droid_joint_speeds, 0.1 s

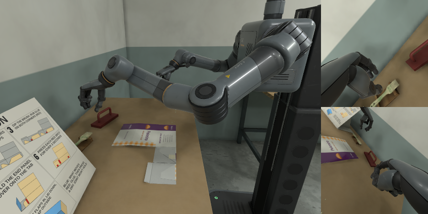R joints -3 55 -10 134 46 -59 13, 503 -223 140, 16 9 -98, 86 49 18, 0, tips 35 77 95, 30 110 121, 6 40 65, -13 37 59. L joints 47 39 -43 87 26 -59 37, 741 162 160, 23 7 -97, -96 20 -21, 28, tips 17 -24 124, 26 -69 124, 6 -69 125, -13 -41 67. Torso joints 656. Base. Camera 358 841 440, 13 -92 -37, -99 -14 -1

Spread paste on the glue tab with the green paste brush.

[0.02, 0.02, 0.03, 0.02, 0.04, -0.03, 0.01, 1.00, 0.000, 0.000, 0.000, 0.000, 0.000, 0.000, 0.000, 0.000, 0.000, 0.000, 0.000, 0.000, -0.18, -0.28, 0.47, -0.11, 0.14, -0.53, -0.21, 0.71, 0.000, 0.000, 0.000, 0.000, 0.000, 0.000, 0.000, 0.000, 0.000, 0.000, 0.000, 0.000, -0.018, 0.000, 0.000, 0.00]
